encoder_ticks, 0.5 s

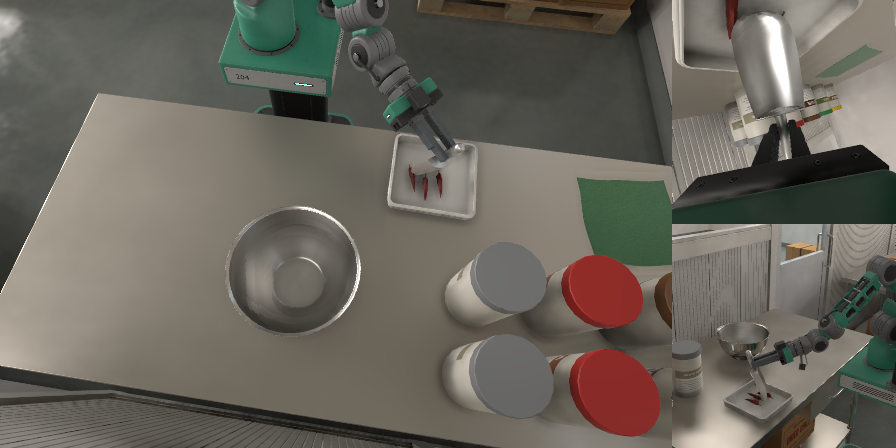R joints -60 -17 55 105 14 -33 17, 413 462 168, 65 70 -31, -71 70 10, 18. Torso joints 524. Camera 884 292 836, -38 -5 -92, -15 99 1
1369,1849,2669,3238,2207,1675,2247,18,524

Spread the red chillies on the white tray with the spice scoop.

1389,1744,2604,3313,2176,1766,2208,1,524
